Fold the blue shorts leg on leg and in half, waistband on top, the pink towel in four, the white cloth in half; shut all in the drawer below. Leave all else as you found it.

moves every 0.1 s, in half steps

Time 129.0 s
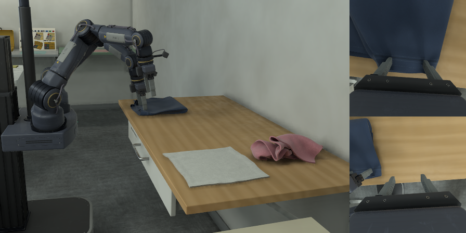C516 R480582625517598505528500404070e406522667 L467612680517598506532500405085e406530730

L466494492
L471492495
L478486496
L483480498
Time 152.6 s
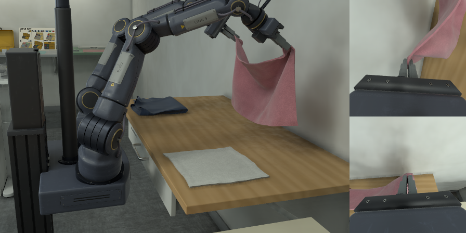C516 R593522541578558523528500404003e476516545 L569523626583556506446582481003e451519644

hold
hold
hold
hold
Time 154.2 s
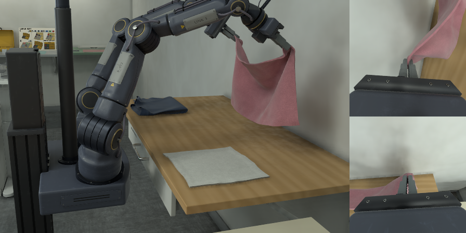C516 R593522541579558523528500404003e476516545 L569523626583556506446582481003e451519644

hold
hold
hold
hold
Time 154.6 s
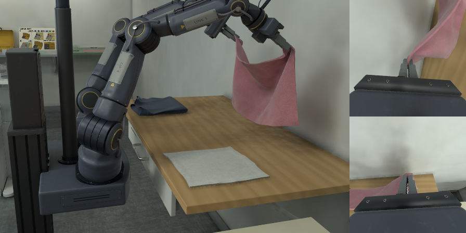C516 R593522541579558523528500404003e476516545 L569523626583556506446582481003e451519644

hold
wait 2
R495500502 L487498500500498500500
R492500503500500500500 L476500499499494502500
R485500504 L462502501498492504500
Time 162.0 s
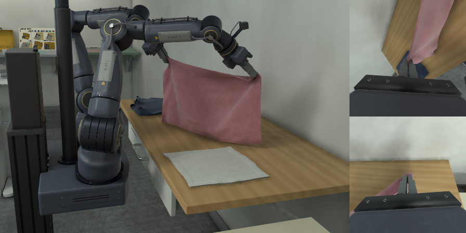C516 R573548559570565528536500407003e455516556 L498548632548577542449563442003e396510632

R535518538499500502500 L534518535
R535518538499500502500 L535518538499498502500
R532518534499500502500 L533520537499498502500
R529522532499500502500 L530524533497500501500
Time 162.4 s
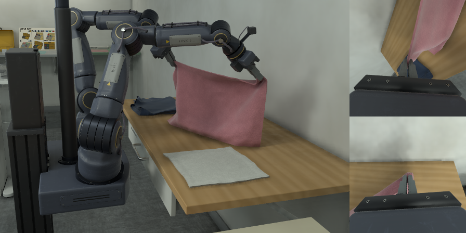C516 R581553567569567527536500407003e463520560 L506553640546579541448561440003e403509634

R528526529499500502500e534526521 L528526529497500501500
R525530526499500502500e532526521 L523528525496500503500
R525534526498500504500e531524518 L523532525496500503500
R523534525498500504500e530524515 L524534523496500503500
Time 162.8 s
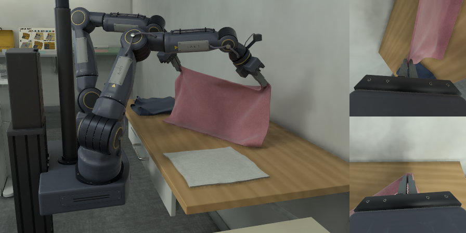C516 R587560574568569526536500407003e470526564 L512560646545580539447559439003e408509636

R521532524e530524515 L524534523
R524534523501500503500 L523534525496500503500
R524536523500500504500 L521536524496500503500
R522534522498500504500 L522534522496500503500
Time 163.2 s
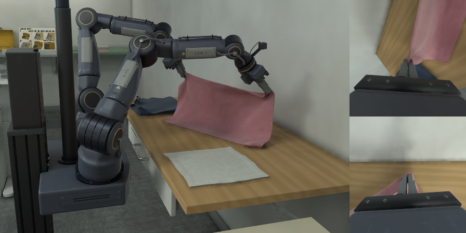C516 R593568579565571526536500407003e476531567 L517568652543582537446557438003e415509639

R520534523498500504500 L521534521
R521536524 L521536521496500503500
R521536521499500502500 L521536521
R518534518498500504500 L520534519498500504500
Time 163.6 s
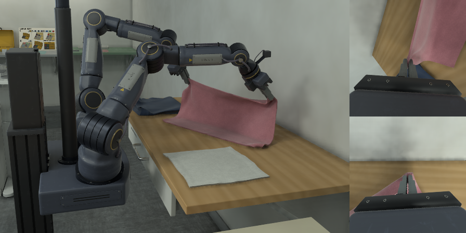C516 R598576585564573525536500407003e482537569 L522576657542584536445554437003e421511642

R515528514 L514528516
R513522511 L510520512497500501500
R507514508 L505514507
R502504501499500502500 L502506501
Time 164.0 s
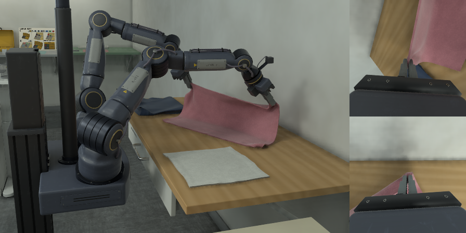C516 R601581588563574524536500407003e485540569 L525581660541585535444553436003e425512644

R498500499
L499498497
hold
R499498497
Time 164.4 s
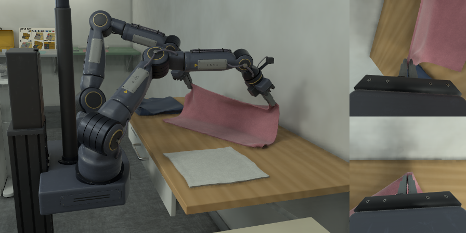C516 R601581588562575524536500407003e486541569 L525581660541584535444553436003e425512644

hold
R500498496
hold
hold
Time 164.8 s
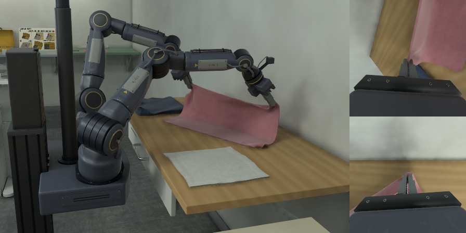C516 R601581588562575524536500407003e486541569 L525581660541584535444553436003e425512644

hold
hold
R499498497
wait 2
R497498496 L497498496
R495500493e497504505 L493500492
R489502490 L488502487503500499500
R481504484501500498500 L480504481504500497500
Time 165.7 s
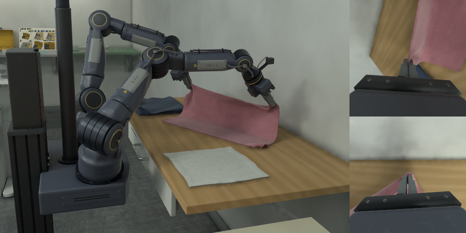C516 R600582587562575524536499407003e485541570 L524582659541584535444554437003e424511644

R478506478 L476506477504500496500
R475510474 L471510472505500494500
R474514471 L470514470505500494500
R472518471501502498500 L470516470505500494500
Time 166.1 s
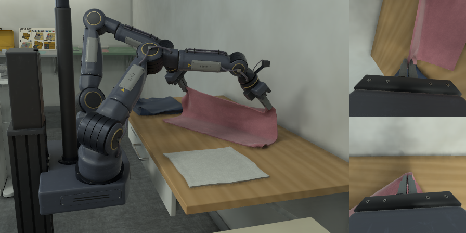C516 R595584582563574524537500407003e480536570 L519584654545581539447559439003e419510641

R473518473 L470518470507500495500
R475520474501500498500e480488499 L471522472507500495500
R477526475501500498500e486490497 L474526471505500494500
R477530475501500498500e487488496 L474528471505500494500
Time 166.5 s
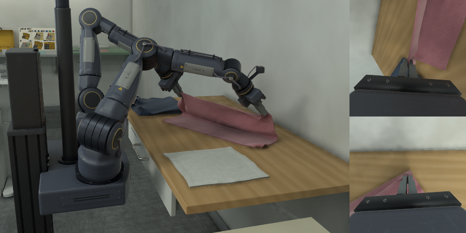C516 R590589577564573525536500407003e476533569 L513589648548577542449564442003e416509640

R477532475502500496500e489488495 L473530473505500494500
R480532477 L477532475505500494500
R481534479 L480534477507500495500
R481534479 L481536479507500495500
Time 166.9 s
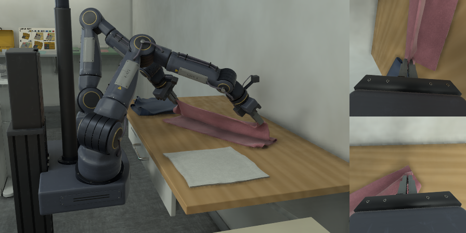C516 R586597572565571525537500407003e474530567 L508597643551573546452568445003e418509640

R482536482501500498500 L480534481505500494500
R484538483 L482536482504500496500
R484538483 L484538483504500496500e541512516
R487536487 L485536486504498496500
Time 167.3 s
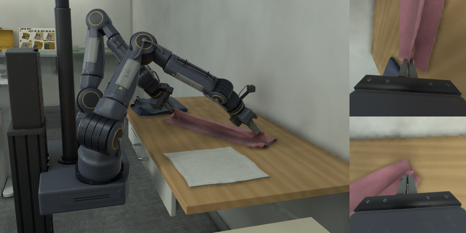C516 R583605569566571526537500407003e475528565 L505605639554569548454572448003e425511642

R488532487 L487532489504498496500
R491522491 L491522491504500497500
R495516493e505508507 L495516493
R497508496e503508508 L496508496501500498500
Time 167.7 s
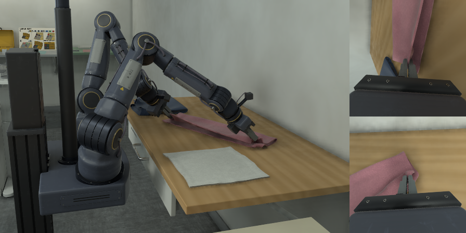C516 R581610567566571526537500407003e476529564 L503611637555567550456574449003e433513644

Re501502503
L498498499
hold
R498498499
hold
R497498501
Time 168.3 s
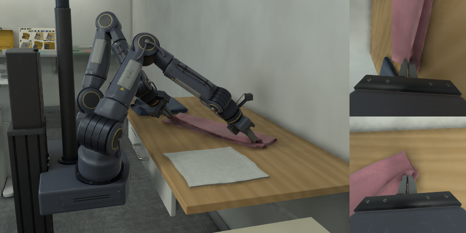C516 R581611567566571526537500407003e476529564 L503611637555567550456574449003e433513644

hold
hold
hold
L498498499504496502500
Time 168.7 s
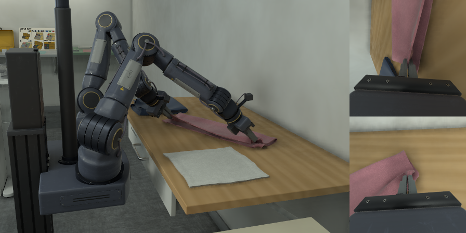C516 R581611567566571526537500407003e476529565 L503611637555567550456574449003e433513644

L497500501506492505500
L497500501507488508500
L496498500511484510500
L496498500512480513500
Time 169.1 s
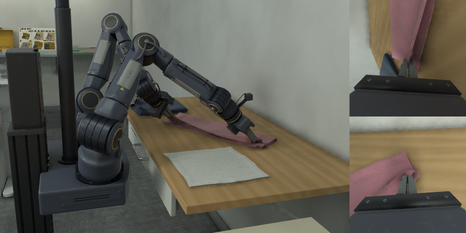C516 R581611567566571526537500407003e476529565 L502611638545567559456574449003e439514643

L496500500513478513500
L493500501514476516500
L493498501514476516500
L493498501514476516500
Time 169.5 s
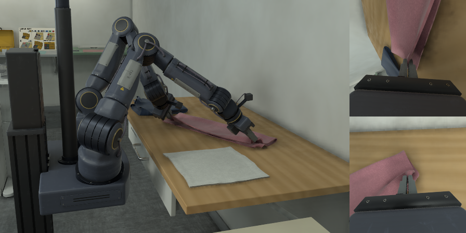C516 R581611567566571526537500407003e476529565 L501611638525565572456574449003e451518641

L494498499515478514500
L494498499513480513500
L494498499512482513500
L496498500509486509500
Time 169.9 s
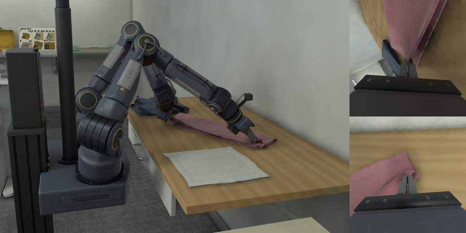C516 R581611567566571526537500407003e476529565 L500611638508560580456574449003e461521637

L496498498506490505500
hold
L498498499502498501500
hold
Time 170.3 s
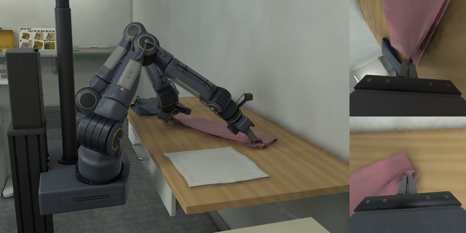C516 R581611567566571526537500407003e476529565 L500611638504558581456574449003e464523636

hold
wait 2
R498498499500500500540 L498498499500500500523
R498498499500500500540
R498498499500500500540
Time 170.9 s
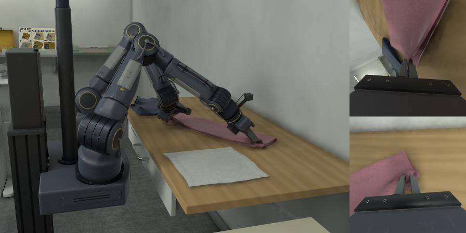C516 R581611567566571526537500407022e476529565 L500611638504559581456574449003e464523636

R498498499500500500531 L498500499501500498500
hold
hold
L498498499
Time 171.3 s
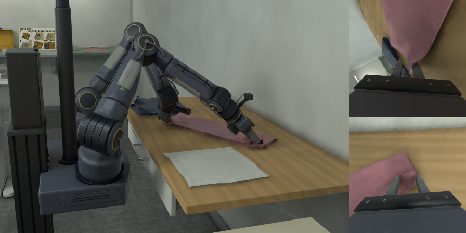C516 R581611567566571526537500407045e476529565 L500611638504558581456574449026e464523636

R498500499
hold
hold
R498498495 L496498496
R495498488 L489498490
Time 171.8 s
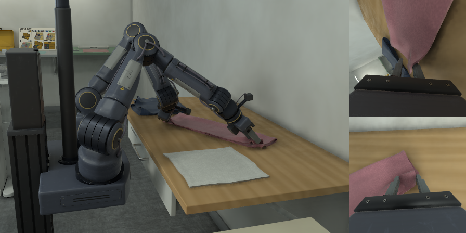C516 R581611567566571526537500407045e476529564 L500611638504558581456574449026e464523636

R491494478 L482496482
R488492470 L477494475
R487488467 L473490469
R488484465 L472486466
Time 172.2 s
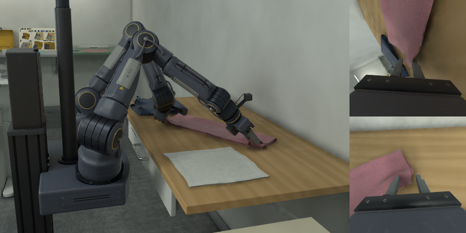C516 R579610561566571526537500407045e476526561 L496610633504558581456574449026e463522633

R489480472499498502500 L476482468496502500500
R489476481497494505500 L483478471489506499500
R490470488496492509500 L487472473484510501500
R489464490494490513500 L488464474481512502500
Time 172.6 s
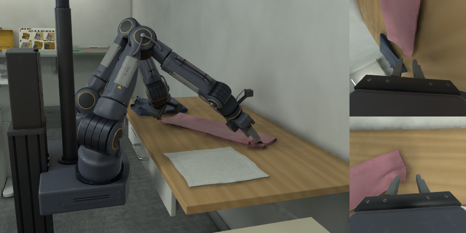C516 R577605557562574527540500408045e474523558 L492605627508564577454571446026e457517633

R491462491494490513500 L491460478479512501500
R493462492495492511500e498502504 L496460482482512500500
R496466496497492510500 L497464487487508500500
R496474498496494507500 L499472493491506500500
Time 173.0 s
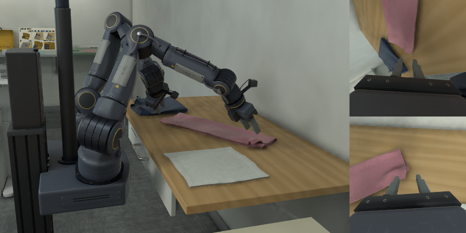C516 R576597555554580528546500411045e473522557 L491597623514573567449563441026e443513636

R496482498 L500482496494504499500
R498492499499498502500 L499492497
hold
hold
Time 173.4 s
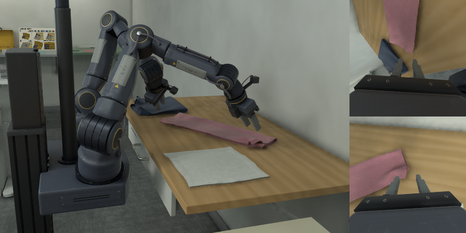C516 R576595555551581528548500412045e473522557 L491595622515575564448562440026e440512637

hold
hold
B500498500
B500492500
B500480500
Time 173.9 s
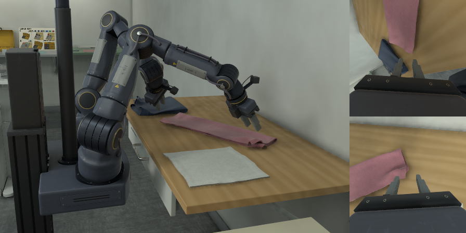C516 R576595554552581528548500412045e474522556 L491595621515575564448562440026e440512636

B500465501
B501453501
B501445501
L498498499 B500440501
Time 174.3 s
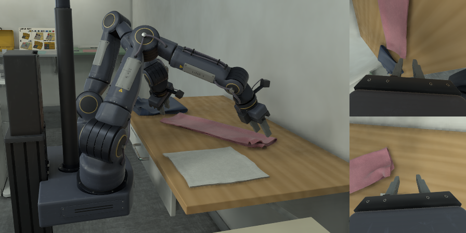C516 R582595536551581528548500412045e479522538 L497595603515575564448562440026e446512618

B500441500
B500446500
B500453501
B500464501
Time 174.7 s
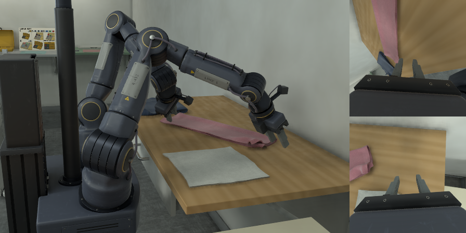C516 R588595514551581528548500412045e486522516 L503595580515575565449562440026e452512595

B501478500
hold
hold
hold
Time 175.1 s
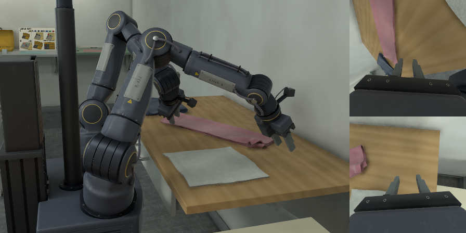C516 R590595509551581528548500412045e488522510 L505595576515575565449562440026e453512590

hold
hold
R498498499
hold
hold
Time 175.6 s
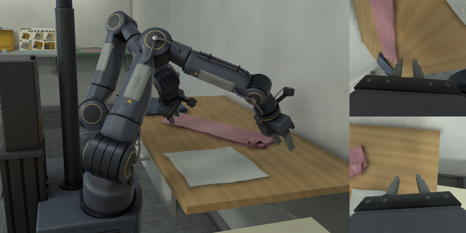C516 R590595509551581528548500412045e488522510 L505595575515575565449562440026e454512590

hold
R496498498 L511498501496498498530
R495498497499500502500 L525496504491494496500
R494498495498502504500 L539494506487490491500
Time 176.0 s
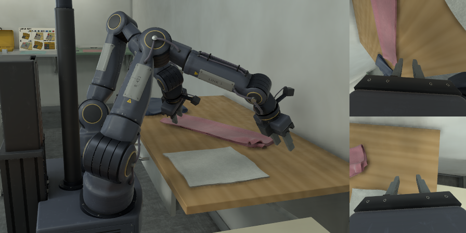C516 R589595509551582527548500412045e487522510 L509594576514577562452560436026e454512591

R492496494498502504500 L553494506483488489500
R490496493498502504500 L565494508479484487500
R489496490497502505500 L573492510476482486500
R489496490496502507500 L573492510474484485500
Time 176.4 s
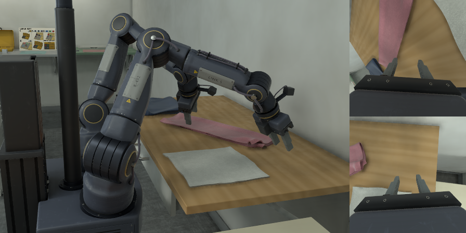C516 R588594507548584525546500411045e487522511 L523593578515585550466552422056e456514593

R489496490497504505500 L572494509475484483500
R488498492497504505500 L570496508475482483500
R489496490497502505500 L570496508474482485500
R489496490497502505500 L568496507474482485500
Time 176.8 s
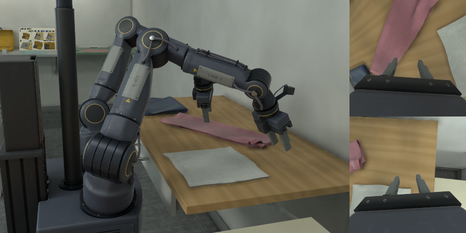C516 R586594505545586522545500410045e486523512 L539593580519592535482538409056e461516595

R489496490497502505500 L568498507474482485500
R489496490497502505500 L566498506475482483500e526522520
R490494488497504505500 L564498507477482484500
R487494489496504507500 L562498506474482485500
